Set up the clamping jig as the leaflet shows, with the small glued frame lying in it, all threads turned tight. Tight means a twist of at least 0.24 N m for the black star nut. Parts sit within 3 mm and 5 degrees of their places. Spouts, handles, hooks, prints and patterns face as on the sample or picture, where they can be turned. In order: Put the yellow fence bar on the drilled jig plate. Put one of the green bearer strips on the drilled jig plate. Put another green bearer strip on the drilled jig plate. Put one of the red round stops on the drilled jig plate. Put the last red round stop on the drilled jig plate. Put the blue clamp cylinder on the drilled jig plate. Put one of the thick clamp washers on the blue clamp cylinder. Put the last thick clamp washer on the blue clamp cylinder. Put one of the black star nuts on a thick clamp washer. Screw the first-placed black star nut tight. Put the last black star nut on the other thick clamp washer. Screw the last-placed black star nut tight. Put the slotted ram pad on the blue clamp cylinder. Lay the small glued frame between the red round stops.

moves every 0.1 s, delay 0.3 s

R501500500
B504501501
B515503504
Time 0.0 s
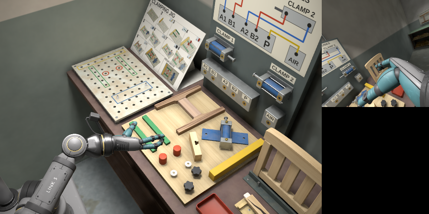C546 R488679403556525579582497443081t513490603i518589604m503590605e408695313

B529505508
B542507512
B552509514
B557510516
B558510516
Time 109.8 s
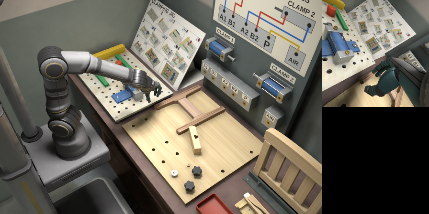C546 R489741500501600500558499581037t513514604i518564605m504564606e410658456

R516499434500508501500
R515500434500508500500
R515500434500508500500
R515500434499508500500
R516500434499508500500
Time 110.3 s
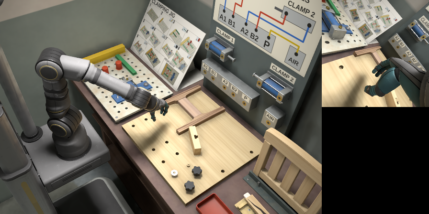C546 R496740472500600500567499574037t513514604i518564605m504564606e411658453

R515500435499508500500
R515501435500508500500
R515503435500508500500e523508476
R514509439500507500500
R513517446500506500500
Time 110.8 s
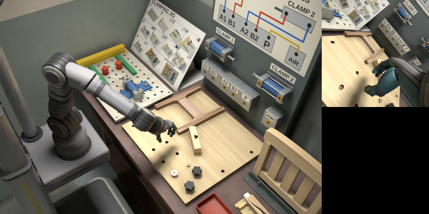C546 R502740444500600500575500566037t513514604i518564605m504564606e419659448

R509522461499505500500
R506523478
R502518491
R501511498
R500506501500500500500
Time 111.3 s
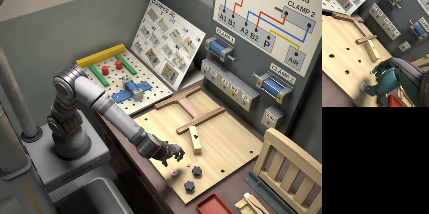C546 R508745419500600501581500558037t513514604i518564605m504564606e429663437

hold
hold
hold
hold
hold
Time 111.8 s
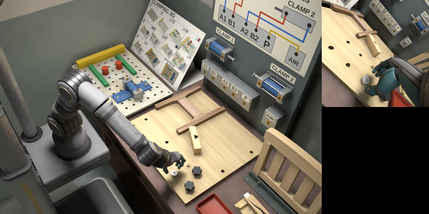C546 R508750417500600500582500557037t513514604i518564605m504564606e431664435

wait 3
R504508504
R508517506
R508522506
R505521503
R501516501
R500511500
hold
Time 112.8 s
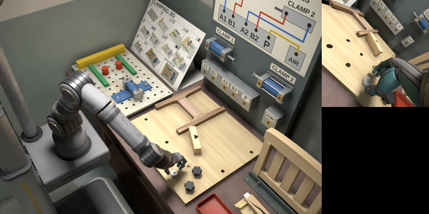C546 R510755418500600500582500557037t513514604i518564605m504564606e433666434

hold
hold
hold
Rt500506500i500495500m500494500
hold
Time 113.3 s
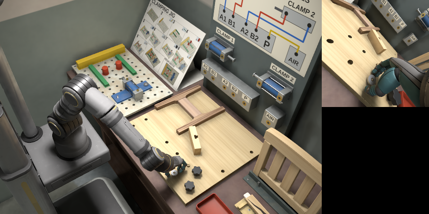C546 R510759418500600500582500557037t513514604i518564605m504564606e435667433

Ri500495500m500494500
Rt500504500i500495500m500494500
Rt500504500i500495500m500494500
Rt500504500i500495500m500494500
Rt500499500i500495500m500499499
Rt500503499i500498499m500498499
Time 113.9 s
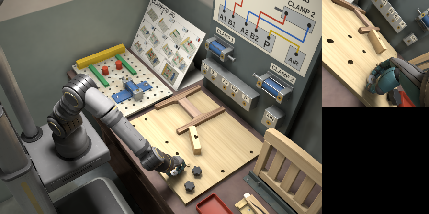C546 R510759418500600500582500557023t513521604i518557605m504556606e435667433

Rt500508498i499497499m500498499
Rt501511498i499496499m500497499
R501499500t500508498i499497499
R501496501i500495499m500496499
R500493501
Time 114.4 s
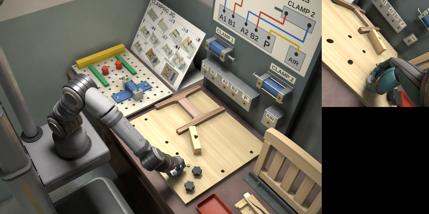C546 R510759418500600500582500557020t513522604i518555605m504554606e435667433

R500489501
R497485505500498500500
R492480514500495500500
R484480527500490500500
R475482541500485500500
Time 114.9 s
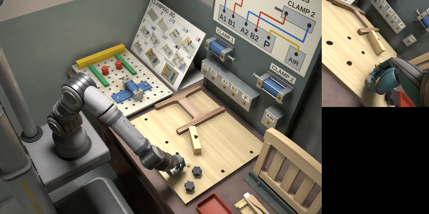C546 R510757419500600500582500557019t513522604i518555605m503553606e434667433

R469487551500481500500
R466491557500480501500t500509498
R465494559500479501500t500510498i499495498
R464495559500478501500t500511497i499494498m500496498
R464496559501478501500
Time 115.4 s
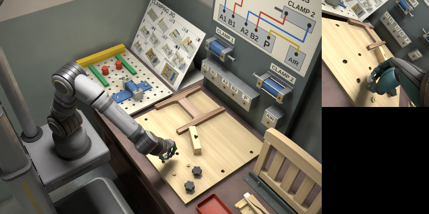C546 R501749433501600500570500571019t513522604i518555605m503553606e426662440

R464496559501478500500
R464497559501478500500
R464497559500479500500
R464497559500479501500
R464497558500479501500
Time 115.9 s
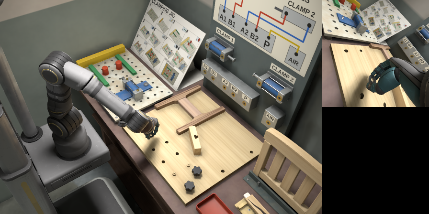C546 R487747455500600500547500588019t513522604i517555605m503553605e415658450

R464496558501478501500
R465496558501478501500
R465496558501478501500e485502508
R465497558500479500500e488502507
R464498558500479500500
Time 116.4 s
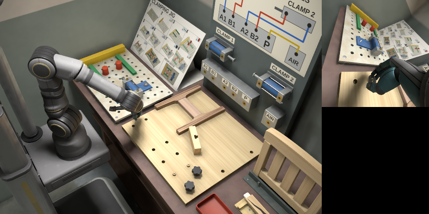C546 R470746483500600500514500599019t513523604i517555605m503553605e404658456

R464499559501479500500
R466502557501479501500
R469508553501481501500
R476513542501485500500
R485517526501490500500
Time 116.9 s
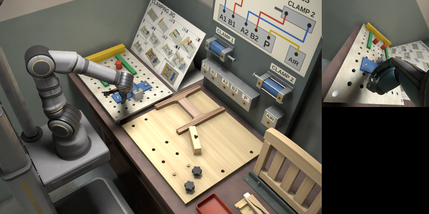C546 R454745508501600499483501598019t513523604i517555605m503553605e399658458

R494515512
R499510504t499509499i500495499
R501505501t499507499i500496499m501497499
R501502500
hold
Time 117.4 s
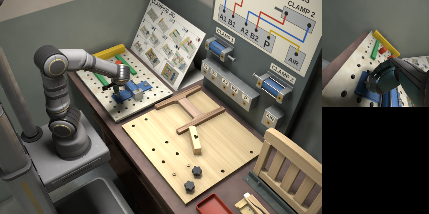C546 R446751521500600500465500594019t513523604i517555605m503553605e408658458

Rm500497499
hold
hold
hold
hold
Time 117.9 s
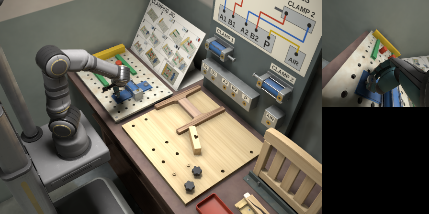C546 R446752521500600500466500594020t512522605i518555605m504553606e410658458

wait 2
R501502499
R501504499
R500506499
R500506499
R500506500
R501505500
Rt501508498
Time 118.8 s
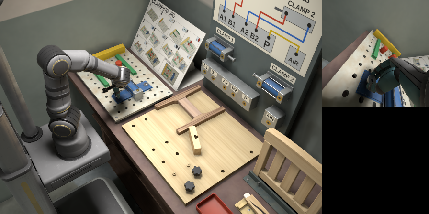C546 R446753521500600500466500594019t512522605i518555605m503553606e411658458

hold
hold
hold
R501502500
R501503500
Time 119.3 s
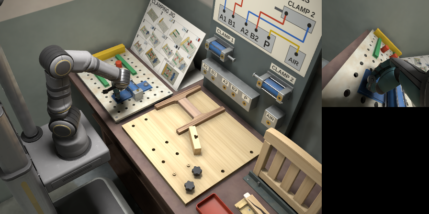C546 R446755521500600500466500594019t512522604i518555605m503553606e413658458

R501504500
hold
hold
hold
Rt500504499i500498499m500498499
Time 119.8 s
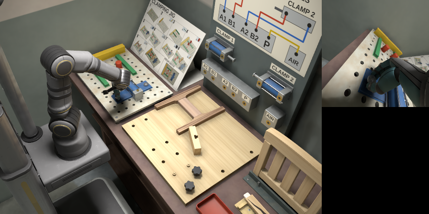C546 R446756521500600500466500594019t513522604i518555605m503553606e414658458

Rt501500500i500499500m500499500
R500499500t500499500i500501500m500501500
R500497500t500498500i500502500m500502500
R500495500t500498500i500503500m500503500
R501493499t500497500i500503500m500503500
R501494499t500493500i500508500m500510500
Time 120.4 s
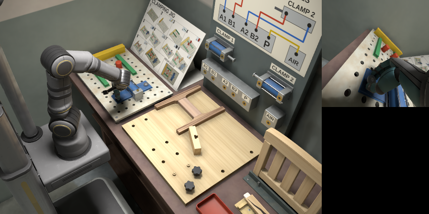C546 R446756521500600500466500594022t513520605i518556605m503554606e414658458

Rt500489500i500511500m500514500
Rt500492500
Rt500495500i500506500m500506500
hold
hold
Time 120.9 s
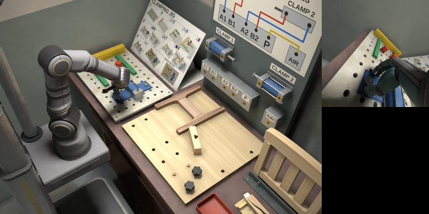C546 R446754521500600500466500594041t513512605i518565605m503566606e412658458

R501499500
Re495504500
Re489510501
R501499500e484516501
Re482519501
Re482521500
R500500500e483521500
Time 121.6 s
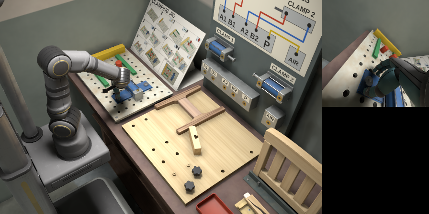C546 R446754521500600500466500594047t513509605i518569605m503569606e410659458

Re486519500
Re490515500
hold
hold
hold
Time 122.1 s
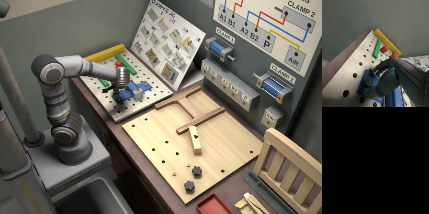C546 R446754521500600500466500594047t513509605i518569605m503569606e403668458

hold
R507493492500502500500
R514486483500505500500
R526482469500509500500
R534484458500512500500
R540488450500514500500
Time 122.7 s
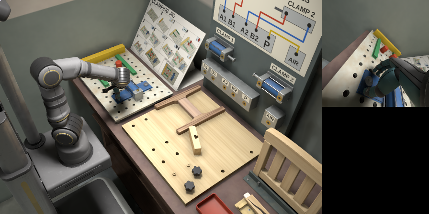C546 R446753521500600500466500594047t513509605i518569605m503569606e401670458

R542492447500515501500
R543495446500516500500
R544496445499516500500
R544496446499516500500
R544497446499516500500
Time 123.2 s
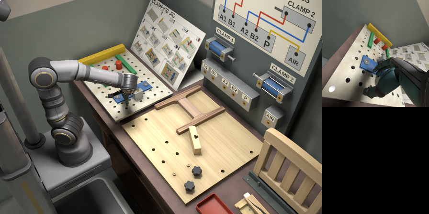C546 R460747504500600501482499598047t513509605i518569605m503569606e399670457

R543497446499516500500
R543497446499515500500
R543496446500515500500
R543496446500515500500
R544496445500516500500
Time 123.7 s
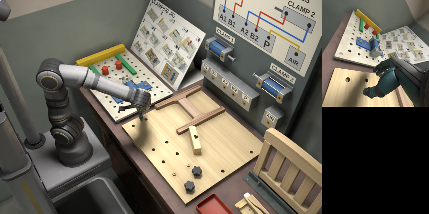C546 R479745481500600500506500600047t513509605i518569605m503569606e408669454

R543497446499516500500
R543497446499516499500e529510478
R543497446499516499500
R543496446500516499500
R543497447500516500500
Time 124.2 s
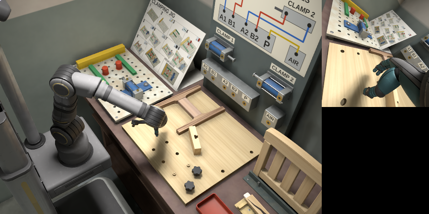C546 R497744458499600501528500596047t513509605i518569605m503569606e422671448

R543498447500515500500
R543500447499515500500
R541504449499515499500
R537509455499513499500
R526513468500510499500
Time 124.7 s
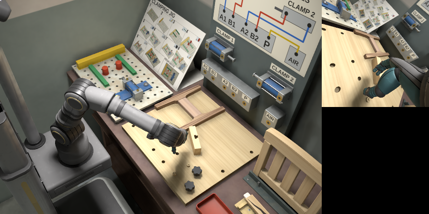C546 R516742435499600501550500587047t513509605i518569605m503569606e435678437

R516515482
R507512492
hold
R501503500
R500501501
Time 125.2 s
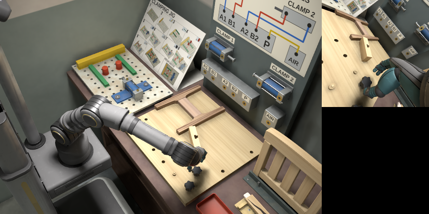C546 R529745418499600501563500578047t513509605i518569605m503569606e446688429

hold
hold
hold
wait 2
R500500501
hold
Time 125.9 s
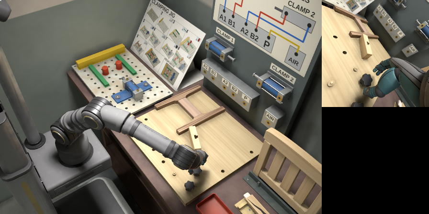C546 R530748417500600501564500577047t513509605i518569605m503569606e447688429

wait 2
R503505505
R505511508
R505519508
R503523505
R501520502
R500513501
R500506500
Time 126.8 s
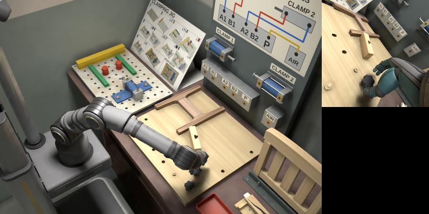C546 R531752419500600501564500577047t513509605i518569605m503569606e447689429

hold
hold
hold
Rt500504500i500497500m500497500
Rt500506500i500495500m500495500
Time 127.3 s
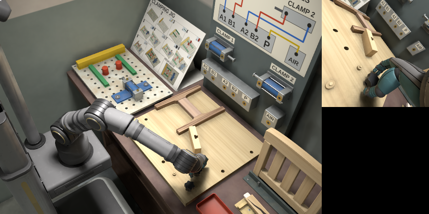C546 R531757419500600501564500577047t513509605i518569605m503569606e448690429

Rt500506500i500495500m500495500
Rt500505500i500495500m500494500
Rt500504500i500495500m500494500
Rt500504500i500495500m500494500
Rt500499500i500495500m500499500
Ri500495500
Rt500509498i500496499m500496498
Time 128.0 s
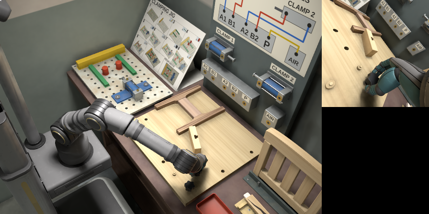C546 R531757419500600501564500577034t513516605i518563605m503562606e448690429

Rt501520496i500492498m500493498
hold
R500497501i499491498
R500494501m501492498
R500490501
